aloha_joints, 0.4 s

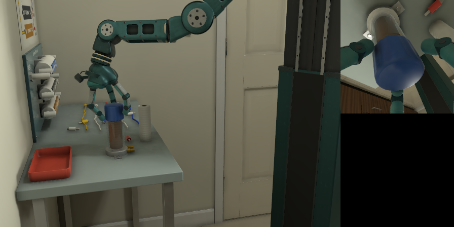R joints 44 38 51 17 -71 136, 445 -347 142, -27 2 -96, -96 5 27, 67, tips 0 -42 153, 37 21 153, -36 21 152. Torso joints 834. Base. Camera 977 670 440, -57 -77 -27, -80 60 -2
[0.768, 0.663, 0.897, 0.291, -1.244, 2.377, 0.46, 0.000, -0.042, 0.153, 0.037, 0.021, 0.153, -0.036, 0.021, 0.152, 0.834, 0.000, 0.000, 0.000]

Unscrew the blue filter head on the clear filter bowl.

[0.760, 0.647, 0.926, 0.087, -1.147, 2.922, 0.46, 0.000, -0.042, 0.153, 0.037, 0.021, 0.153, -0.036, 0.021, 0.152, 0.834, 0.000, 0.000, 0.000]
